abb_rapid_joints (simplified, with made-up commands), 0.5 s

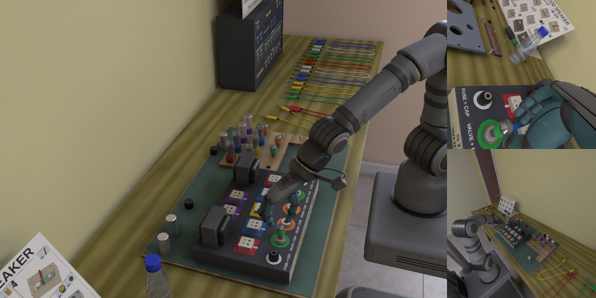R joints -43 -1 1 123 -15 23 21, 360 290 113, 0 0 -100, 82 57 0, 26, tips 13 20 104, 17 60 105, 4 58 104. Torso joints 459. Base. Camera 194 988 781, 32 -77 -55, -94 -35 -5
MoveAbsJ [-43.2,-1.5,1.4,122.6,-14.7,23.1,21.4], v10, fine, tool0;
g_MoveTo 25.7;
Set_thumb [12.9,20.3,104.2];
Set_index [17.1,59.7,104.5];
Set_middle [3.8,57.6,104.0];
Set_torso [459.4];
Set_base [0.0,0.0,0.0];

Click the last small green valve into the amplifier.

MoveAbsJ [-36.9,-4.1,-14.0,120.9,13.9,27.6,-22.6], v200, fine, tool0;
g_MoveTo 29.1;
Set_thumb [12.9,18.3,104.1];
Set_index [18.1,59.7,105.5];
Set_middle [3.9,60.2,105.0];
Set_base [-0.1,-0.1,0.0];
